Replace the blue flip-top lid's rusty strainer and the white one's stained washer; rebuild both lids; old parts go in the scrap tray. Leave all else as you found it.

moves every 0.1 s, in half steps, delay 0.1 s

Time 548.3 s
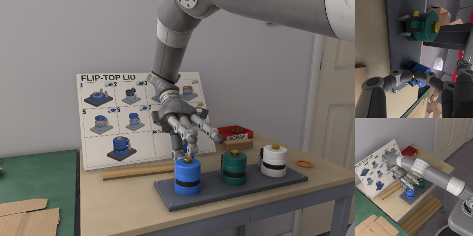C513 R509557388526569433525428435003t500484658i530608670m500511660r470614666e513465348

Ri500497502
Rt500500499
R498502501
hold
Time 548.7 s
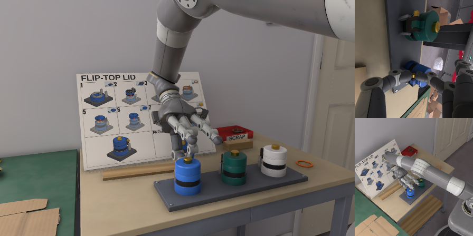C513 R508557388526569433525428435005t500484658i530605672m500512660r470614666e513465348

R503500501m500502501
R507500501t500500501m500502502
R510500502
R511500504
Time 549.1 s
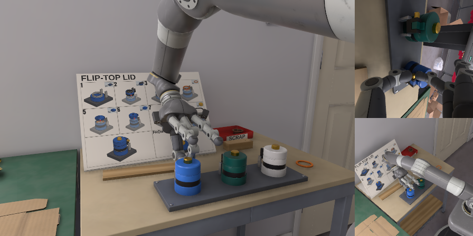C513 R510557388526569433525428435007t500484658i530605672m500514661r470614666e513465349

R509500504i500501500m500501500
R509500504i500512492m500500499r500506495
R506500504i500513491
Ri500510493r500509492
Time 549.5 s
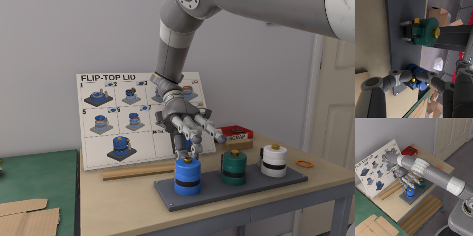C513 R511557389526569433525428435007t500484658i530614666m500514661r470615665e514465349

Ri500507494m500500499r500509492
Ri500506495r500509492
R501498502i500507494r500507494
R507492510r500503497
